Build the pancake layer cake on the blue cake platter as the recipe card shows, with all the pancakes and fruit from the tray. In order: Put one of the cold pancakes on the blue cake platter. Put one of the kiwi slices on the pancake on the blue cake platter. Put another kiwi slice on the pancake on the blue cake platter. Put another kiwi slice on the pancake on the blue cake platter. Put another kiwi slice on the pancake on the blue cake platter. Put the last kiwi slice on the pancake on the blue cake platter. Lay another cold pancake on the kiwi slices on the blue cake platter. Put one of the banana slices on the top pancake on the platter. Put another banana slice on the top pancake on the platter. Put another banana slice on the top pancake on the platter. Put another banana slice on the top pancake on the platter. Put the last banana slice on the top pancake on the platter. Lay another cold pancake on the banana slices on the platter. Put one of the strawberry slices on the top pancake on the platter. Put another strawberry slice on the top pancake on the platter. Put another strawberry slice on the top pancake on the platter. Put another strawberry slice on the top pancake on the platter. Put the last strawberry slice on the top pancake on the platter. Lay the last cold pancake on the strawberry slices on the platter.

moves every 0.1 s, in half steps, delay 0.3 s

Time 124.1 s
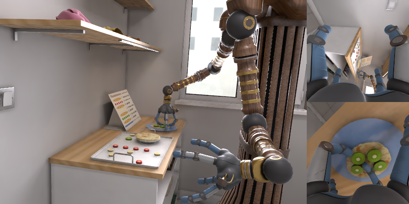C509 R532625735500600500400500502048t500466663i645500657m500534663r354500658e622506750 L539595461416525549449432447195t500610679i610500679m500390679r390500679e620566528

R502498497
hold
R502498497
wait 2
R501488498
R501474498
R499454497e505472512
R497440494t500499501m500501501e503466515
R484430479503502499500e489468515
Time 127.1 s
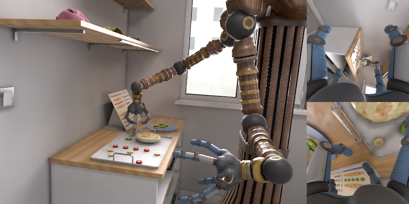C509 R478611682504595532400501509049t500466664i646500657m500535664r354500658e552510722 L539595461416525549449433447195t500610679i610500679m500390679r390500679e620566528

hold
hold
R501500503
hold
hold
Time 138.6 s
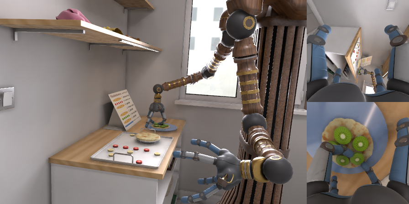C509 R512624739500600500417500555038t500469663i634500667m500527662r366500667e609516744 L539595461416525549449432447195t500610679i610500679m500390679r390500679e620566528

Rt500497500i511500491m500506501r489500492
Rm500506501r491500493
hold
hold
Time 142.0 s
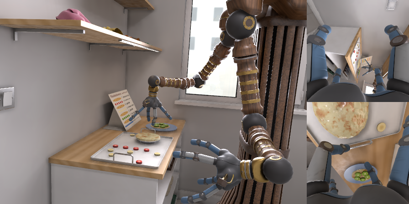C509 R502603674498600508468491594072t500454678i646500657m500546679r354500658e589533726 L539595461416525549449432447195t500610679i610500679m500390679r390500679e620566528

R486500395503528502500e444530420
R487508398503528502500e448526417
R487516405503528502500e454520419
R490524425504528500500e466516430
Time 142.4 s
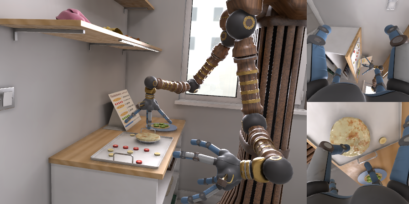C509 R497603648500599513493487599072t500454678i646500657m500546679r354500658e577541710 L539595461416525549449432447195t500610679i610500679m500390679r390500679e620566528

R493526448503526502500e478514446
R498520471503522502500
R500510488502518501500
hold
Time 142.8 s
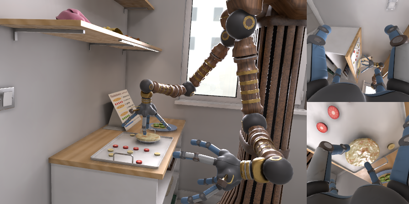C509 R495607629503599516515484598072t500454678i646500657m500546679r354500658e566546693 L539595461416525549449433447195t500610679i610500679m500390679r390500679e620566528

R502500501499502502500
hold
hold
R502500501500500500500
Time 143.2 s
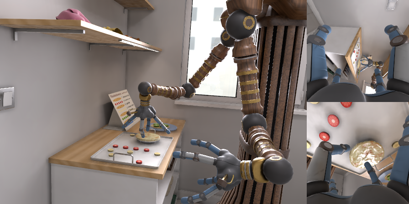C509 R494610626505598517525482595072t500454678i646500657m500546679r354500658e565547687 L539595461416525549449433447195t500610679i610500679m500390679r390500679e620566528

R503502502
R503510506
R504520514
R505524515
R505520512
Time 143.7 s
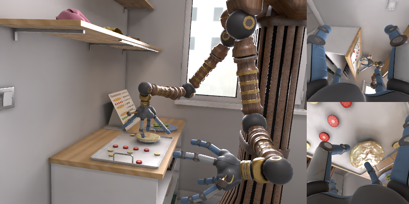C509 R494610626505598517526483595072t500454678i646500657m500546679r354500658e565548687 L539595461416525549449433447195t500610679i610500679m500390679r390500679e620566528

R503514511
R504510509
R506506510
R505502512e503498511
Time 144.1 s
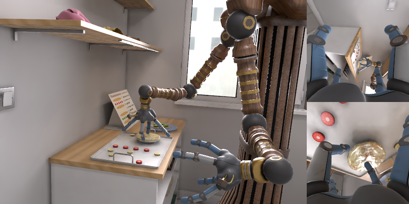C509 R495615629505598517525483595072t500454678i646500657m500546679r354500658e568549688 L539595461416525549449433447195t500610679i610500679m500390679r390500679e620566528

R505500512e501496510
R505498512
R506498510
R504496509
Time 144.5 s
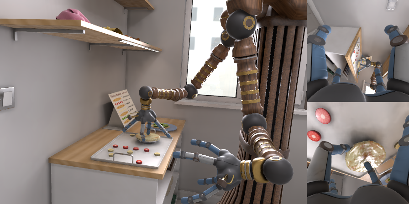C509 R495616631505598517525483595072t500454678i646500657m500546679r354500658e569549689 L539595461416525549449433447195t500610679i610500679m500390679r390500679e620566528

R504496509
R504496509t500502497m500498497
R503498506t500504499i499500501m500495499r501500501
R502502504t500502497i500499500m500498497r500500499
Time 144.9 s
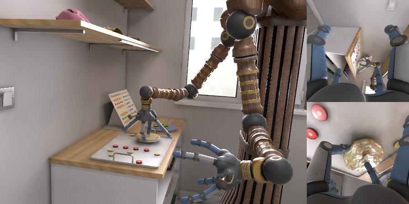C509 R496616633504598517525483595072t500454678i646500657m500546679r354500658e570549690 L539595461416525549449433447195t500610679i610500679m500390679r390500679e620566528

R502504504t500501499i499500500m500498499r501500500
R502504504t500503499i496500503m500495498r502500501
R503504502t500504495i501500499m500497495r497500497
R503504502t500501500i501500499m500499500
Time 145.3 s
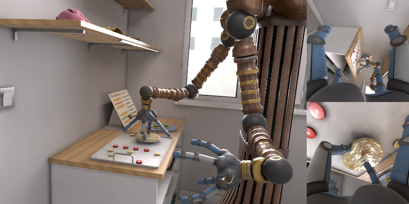C509 R496616634505598517525483595066t500457676i646500658m500542676r356500659e571549691 L539595461416525549449433447195t500610679i610500679m500390679r390500679e620566528

R502504504t500503499i498500502m500497499r496500497
R502504504t500502496i501500499m500498495r495500495
R503504502m500498494
R502504501t500502494m500498492
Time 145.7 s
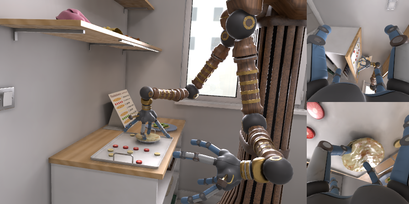C509 R496617634505598517525483595060t500459674i645500658m500540674r359500662e572550691 L539595461416525549449433447195t500610679i610500679m500390679r390500679e620566528

R502504501t500503494m500498494
R503502499t500506494m500496495
R501502498497500501500t500508496m500495498
Rt500504498m500495499
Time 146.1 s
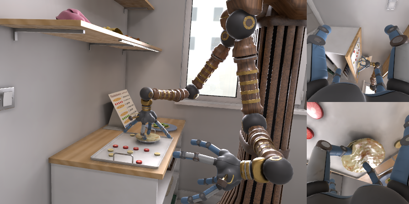C509 R496618635505598517525483595054t500462669i645500658m500536668r355500658e572550691 L539595461416525549449433447195t500610679i610500679m500390679r390500679e620566528

R500502500496500502500t500506500m500495500
R501502498495500501500t500506500m500495500
R501502498t500506500m500495500
R502500497497500501500t500506500m500495500
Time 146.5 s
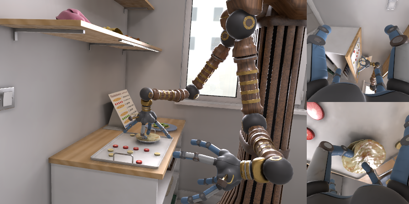C509 R496619634504599516526484595041t500470663i646500657m500531663r354500657e572550690 L539595461416525549449433447195t500610679i610500679m500390679r390500679e620566528

R502500497m500495500
R502500497497500501500t500501499i500500501m500498499e498498503
R501500498t500503498i497500503m500494497r502500503
Rt500501500i500500501m500498500r499500500
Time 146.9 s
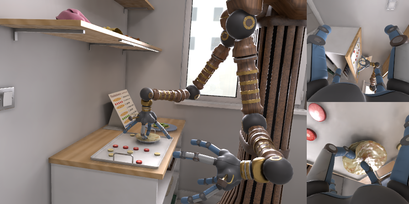C509 R496620633504599513526487596027t500478663i646500657m500525663r354500657e574551690 L539595461416525549449433447195t500610679i610500679m500390679r390500679e620566528

Rt500500501
Rt500499501
hold
hold
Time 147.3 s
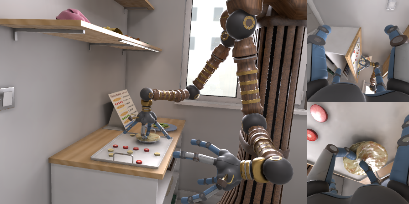C509 R496620633504599512526488596021t500480662i646500658m500521662r354500658e573550691 L539595461416525549449433447195t500610679i610500679m500390679r390500679e620566528

Ri502500498
R502500504
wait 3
R501500498499500502500t500501500i502500498m500499500
R500500496496500502500t500503499i500500499m500496498r502500502
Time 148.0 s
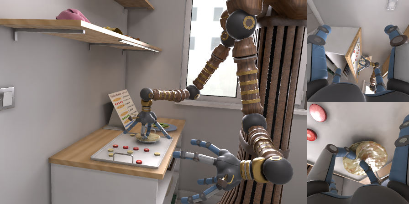C509 R496620633504599512526488596022t500479663i644500659m500521663r353500657e574551691 L539595461416525549449433447195t500610679i610500679m500390679r390500679e620566528

R500500493495500501500t500502500i502500498m500498500r501500500
R500500493495500501500t500505500m500495500
R501500494
R502498497497500501500t500505500m500495500
R502498497497500501500t500505500m500495500
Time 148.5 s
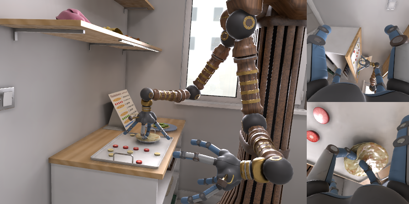C509 R495620632502600509526491596018t500481663i641500662m500519662r356500659e574551691 L539595461416525549449433447195t500610679i610500679m500390679r390500679e620566528

R501498498t500505500m500495500
R501498498t500505500m500495500
R501498498t500505500m500495500
R500492493t500505500m500495500
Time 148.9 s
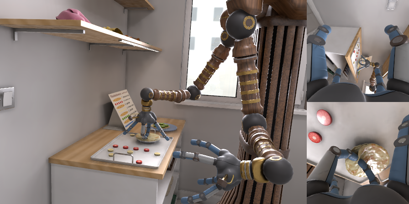C509 R495620631502600507526492596007t500487663i643500661m500514663r360500662e575551690 L539595461416525549449433447195t500610679i610500679m500390679r390500679e620566528

R497484485503500499500t500505499m500493500
R494482474505500499500t500503498m500495497
R493484464508500498500t500506495i500501500m500492494r498500498e456486477
R491494456511500497500i497500502m500491493r501500501e447482468
